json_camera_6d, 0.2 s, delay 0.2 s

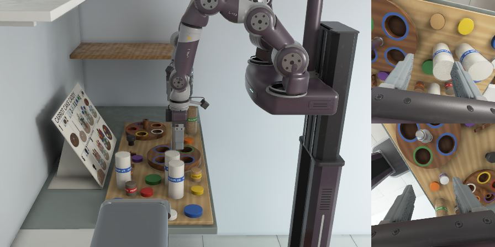R -24 -98 1720, -2 93 36, -97 -10 21, 68. L -23 61 1535, -1 92 38, 3 38 -92, 68. Base. Camera 798, 1 -93 -37
{"right": {"position": [-0.024, -0.098, 1.720], "rotation": [-0.231, 0.350, -0.908, -0.973, -0.101, 0.208], "gripper": 0.068}, "left": {"position": [-0.023, 0.061, 1.535], "rotation": [1.000, 0.000, 0.027, 0.025, 0.381, -0.924], "gripper": 0.068}, "base": [0.000, 0.000, 0.000]}

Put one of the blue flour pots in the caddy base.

{"right": {"position": [0.001, -0.100, 1.826], "rotation": [-0.143, 0.368, -0.919, -0.990, -0.070, 0.126], "gripper": 0.068}, "left": {"position": [-0.026, 0.060, 1.536], "rotation": [1.000, 0.012, 0.013, 0.008, 0.376, -0.926], "gripper": 0.068}, "base": [0.000, 0.000, 0.000]}
